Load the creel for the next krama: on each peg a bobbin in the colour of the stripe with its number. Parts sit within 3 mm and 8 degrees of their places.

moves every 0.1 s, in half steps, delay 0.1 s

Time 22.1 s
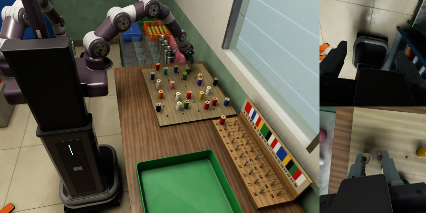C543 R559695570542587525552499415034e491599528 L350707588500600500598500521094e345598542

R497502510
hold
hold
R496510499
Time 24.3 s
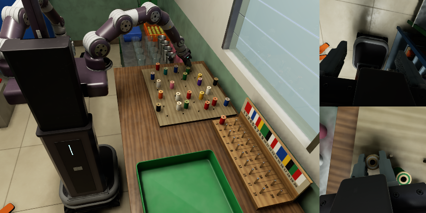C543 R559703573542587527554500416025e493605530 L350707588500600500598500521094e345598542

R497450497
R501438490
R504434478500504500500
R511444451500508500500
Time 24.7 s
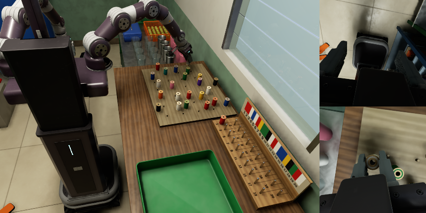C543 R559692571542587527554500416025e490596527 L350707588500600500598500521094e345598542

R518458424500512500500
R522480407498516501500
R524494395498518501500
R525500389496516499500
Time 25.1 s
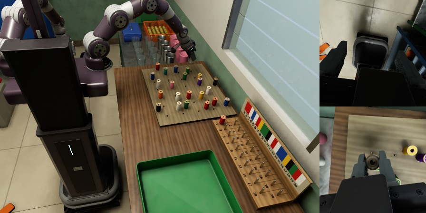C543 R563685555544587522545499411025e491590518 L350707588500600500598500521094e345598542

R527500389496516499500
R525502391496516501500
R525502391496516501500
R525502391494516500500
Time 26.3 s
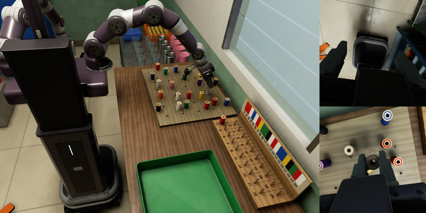C543 R580685486546589501516493401025e499593485 L350707588500600500598500521094e345598542

R526502395502510499500
R524502395502510499500
R523500396503508497500
R526500395505508497500
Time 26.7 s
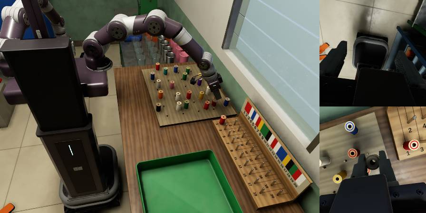C543 R586685463546589500509496400025e501600473 L350707588500600500598500521094e345598542

R523504396505508495500
R521510404503508495500
R520516416503506495500
R515516436
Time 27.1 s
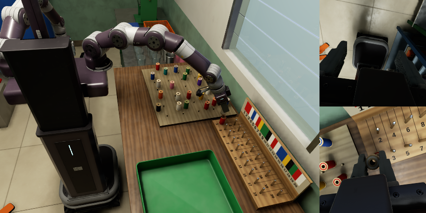C543 R592687439549587501503500400025e503613462 L350707588500600500598500521094e345598542

R511510457501502496500
R506502479
hold
hold
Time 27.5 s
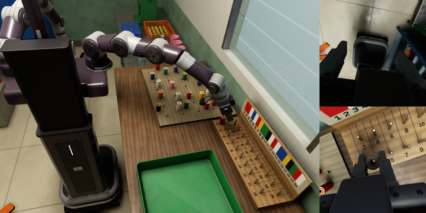C543 R593688433550587501502500400025e504619459 L350707588500600500598500521094e345598542

hold
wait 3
R499500502
hold
hold
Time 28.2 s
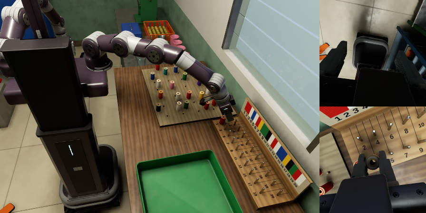C543 R594688434550587501502500400025e504619459 L350707588500600500598500521094e345598542

hold
R497508497
R497516497
R499518498
R498516499
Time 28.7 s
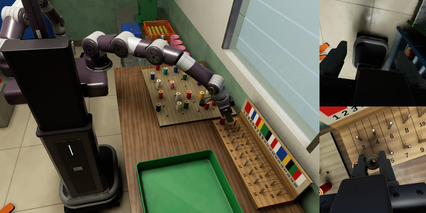C543 R593691433550587501502500400025e504621459 L350707588500600500598500521094e345598542

R498516499
R498520499
R500526500
R498530499
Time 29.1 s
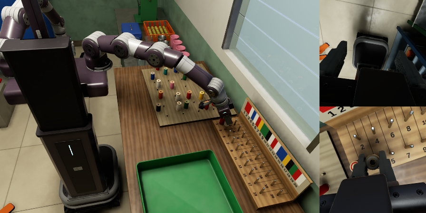C543 R594696433550587501502500400025e504624458 L350707588500600500598500521094e345598542

R498532499
R498530499
R498522499
R498514499
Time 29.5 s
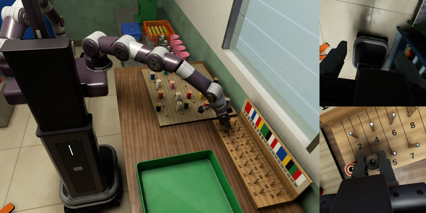C543 R593701433550587501502500400025e504629458 L350707588500600500598500521094e345598542

R498506499
hold
hold
hold
R500500500500500500510
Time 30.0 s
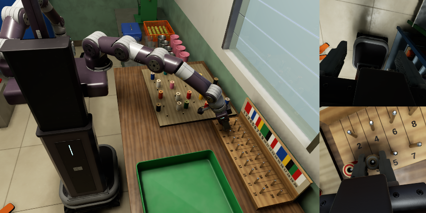C543 R593702433550587501502500400025e504630458 L350707588500600500598500521094e345598542

R500500500500500500505
hold
hold
R498496499
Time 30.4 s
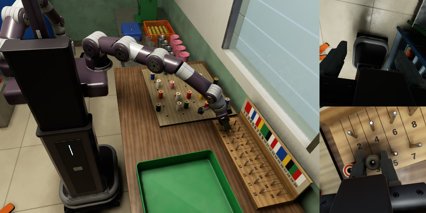C543 R594702433550587501502500400030e505630458 L350707588500600500598500521094e345598542

R498486499
R498472499
R498458499
R497454510
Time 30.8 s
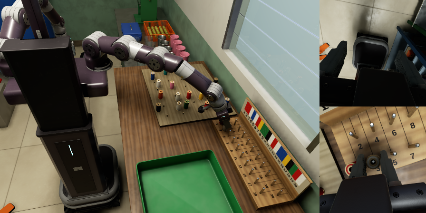C543 R594696433550587501502500400030e504625458 L350707588500600500598500521094e345598542

R499456527500498500500
R501468552498496499504
R504484580498494501500
R504494596498492501500
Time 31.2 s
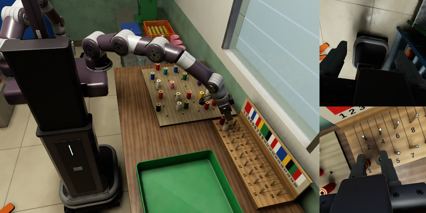C543 R594689441550586501504499400034e504615464 L350707588500600500598500521094e345598542

R504498604498494499500
R504500604497496497500
R504500604497496495500
R506500605499496496500
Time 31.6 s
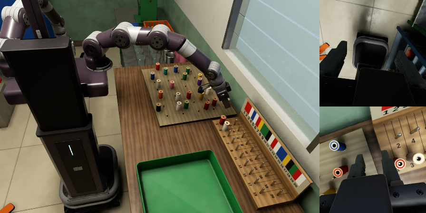C543 R595689464551586501508497400034e505608477 L350707588500600500598500521094e345598542

R506500603500496494500
R506500605502496492500
R505500607502496492500
R506500605504496493500
